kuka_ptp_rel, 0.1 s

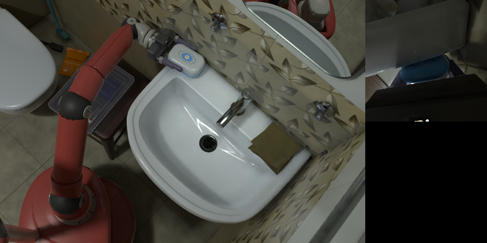R joints 11 37 -22 65 99 -94 100, 482 -422 887, -57 -81 10, 82 -57 1, 78. Torso joints 175. Camera -130 -268 2046, 32 -11 -94, -4 -99 10

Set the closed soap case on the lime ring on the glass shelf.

PTP_REL {A1 0.08, A2 -0.37, A3 -0.07, A4 -1.33, A5 -0.22, A6 -0.03, A7 -1.67}
GRIP(71.3)
